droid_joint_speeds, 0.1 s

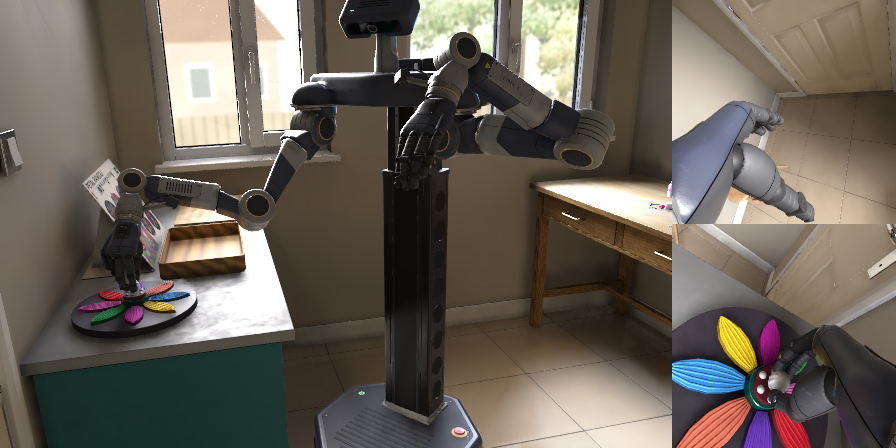R joints 5 55 40 59 4 -93 -72, 618 -326 71, 1 -1 -100, 79 61 0, 19, tips 15 30 124, 24 63 125, 5 63 125, -10 43 56, -22 42 51. L joints 80 95 -47 116 91 -97 37, 395 298 343, 0 0 -100, -100 0 0, 96, tips 15 12 123, 21 -106 124, 4 -106 125, -13 -107 122, -28 -104 102. Torso joints 555. Base. Camera 1259 787 547, -75 -59 -28, -61 79 -4

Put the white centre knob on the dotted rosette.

[-0.42, -0.31, 0.12, 0.65, -0.33, 0.46, 1.12, 0.96, 0.000, 0.000, 0.000, 0.000, 0.000, 0.000, 0.000, 0.000, 0.000, 0.000, 0.000, 0.000, 0.000, 0.000, 0.000, 0.00, 0.00, 0.00, 0.00, 0.00, 0.00, 0.00, 0.00, 0.000, 0.000, 0.000, 0.000, 0.000, 0.000, 0.000, 0.000, 0.000, 0.000, 0.000, 0.000, 0.000, 0.000, 0.000, 0.000, 0.000, 0.000, 0.00]
